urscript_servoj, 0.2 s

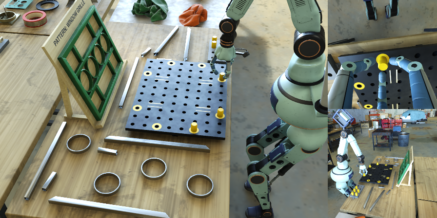R joints 8 12 139 7 21 -67, 298 -42 77, 1 2 -100, 61 79 2, 38, tips 0 -27 147, 24 14 147, -23 14 146. Torso joints 271. Base. Camera 378 1374 1098, 10 -74 -67, -99 -13 -1
servoj([0.1480, 0.2050, 2.4185, 0.1155, 0.3713, -1.1650])
rq_move(187)
set_thumb([0.000, -0.027, 0.147])
set_index([0.024, 0.014, 0.147])
set_middle([-0.023, 0.014, 0.146])
set_torso([0.271])
set_base([0.000, 0.000, 0.0000])

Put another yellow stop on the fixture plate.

servoj([0.2352, 0.1364, 2.4170, 0.1265, 0.4476, -1.2491])
set_thumb([0.000, -0.027, 0.146])
set_index([0.023, 0.013, 0.146])
set_middle([-0.024, 0.014, 0.146])
set_base([0.000, 0.000, -0.0001])
